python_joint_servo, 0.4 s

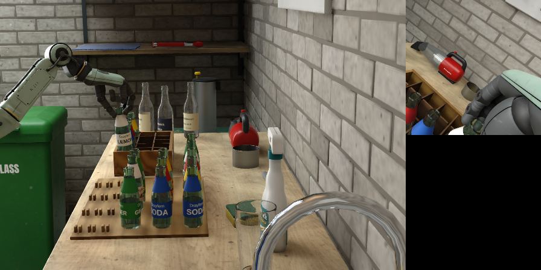R joints 35 8 125 -13 -83 18, 511 -344 1110, 22 -18 -96, 52 -81 27, 15, tips 19 37 149, 32 70 150, 8 73 149, -13 51 68. Torso joints 770. Base. Camera -1303 -1178 1466, 93 29 -22, 29 -96 -1
arm.servo_j([0.619, 0.147, 2.189, -0.235, -1.441, 0.316])
arm.gripper.move(0.015)
arm.move_thumb(0.019, 0.037, 0.149)
arm.move_index(0.032, 0.070, 0.150)
arm.move_middle(0.008, 0.073, 0.149)
arm.move_ring(-0.013, 0.051, 0.068)
torso.move(0.770)
base.move(0.000, 0.000, 0.000)

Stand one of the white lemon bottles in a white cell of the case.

arm.servo_j([0.610, 0.176, 2.104, -0.251, -1.452, 0.311])
arm.gripper.move(0.001)
arm.move_thumb(0.022, 0.057, 0.143)
arm.move_index(0.029, 0.059, 0.146)
arm.move_middle(0.008, 0.065, 0.146)
